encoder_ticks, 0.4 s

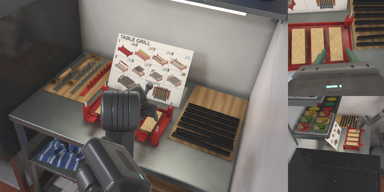R joints -12 12 108 -28 38 44, 511 -32 104, 47 -20 -86, -25 -96 9, 66. Torso joints 330. Base. Camera -440 -106 982, 78 8 -62, 15 -99 6
1916,2183,3275,1727,2481,2546,66,330,0,0,2048

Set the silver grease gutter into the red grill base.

1910,2170,3269,1736,2501,2539,66,330,0,0,2048
